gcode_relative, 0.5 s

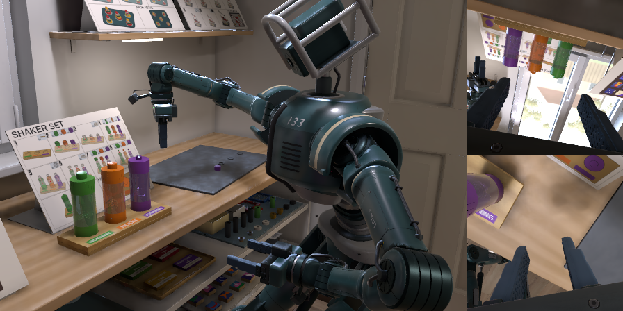R 372 -371 194, 0 0 -100, -3 -100 0, 39. L 254 108 52, 69 -72 1, 72 69 -1, 78. Base. Camera 530 1021 558, -26 -93 -28, -96 26 1

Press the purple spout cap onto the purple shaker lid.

T1 G91 G1 X-76.9 Y-81.9 Z-45.0
